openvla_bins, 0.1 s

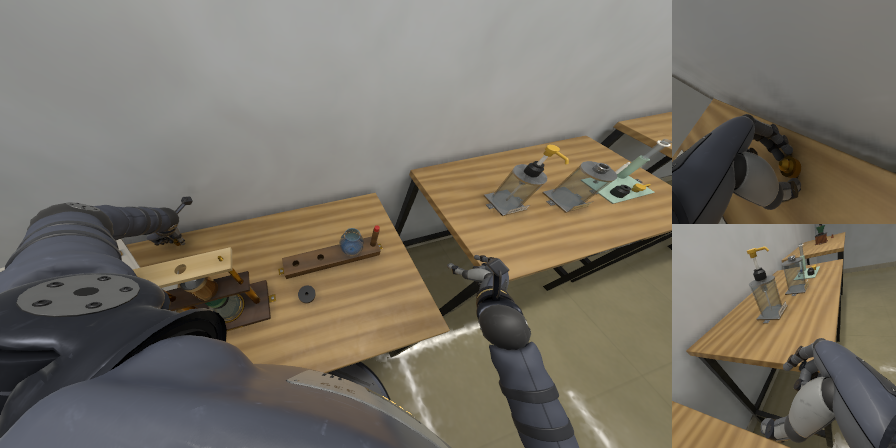R 346 103 597, -24 -20 95, 95 -24 18, 46, tips 15 5 124, 15 88 126, 6 44 74, -10 40 66, -22 39 60. L -616 64 867, 0 60 80, 95 25 -19, 31, tips 15 -24 125, 24 -70 125, 6 -69 125, -10 -40 66, -22 -39 60. Base. Camera 1452, 0 -60 -80

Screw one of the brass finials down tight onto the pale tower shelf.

128 128 128 128 128 128 122 128 128 128 128 128 128 128 128 128 128 128 128 128 128 128 128 128 128 128 128 128 61 128 127 128 128 129 128 128 129 128 128 128 128 128 128 128 128 128 128
